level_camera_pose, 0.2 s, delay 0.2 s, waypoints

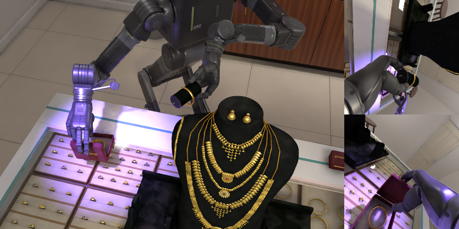R -270 1005 803, -1 97 -24, -5 -24 -97, 76, tips 15 2 124, 24 92 125, 7 92 125, -10 40 66, -21 39 59. L 80 846 899, -70 -1 -72, -36 -87 35, 36, tips 15 -21 124, 24 -72 125, 7 -72 125, -10 -43 56, -22 -42 51. Camera 1111, 1 73 68, 100 -1 0
R433751451499597476495476403076t500500500i500500500m500500500r500500500l500500500 L520711475430499428464413535036t500500500i500500500m500500500r500500500l500500500

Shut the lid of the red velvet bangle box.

R434751463499597476495476403076 L520711475430499428465413535022t503464487i498518495m499517494r500501500
